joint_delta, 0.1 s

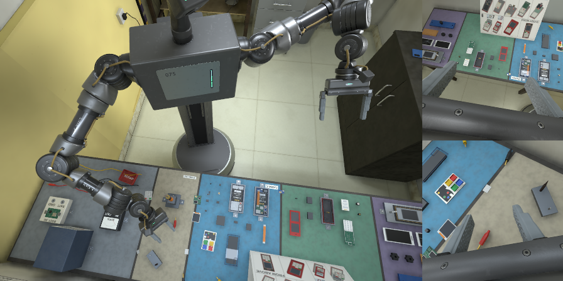R joints 68 44 -100 97 -22 -28 -87, 612 -221 113, 57 32 -76, 49 -87 0, 63. L joints 55 112 -20 143 -65 7 -60, 369 473 504, 71 -5 -70, -26 -94 -20, 110. Torso joints 856. Base. Camera 644 2 1113, -40 5 -91, 17 98 -3

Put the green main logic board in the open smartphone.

R476549506490536504495500 B500500500
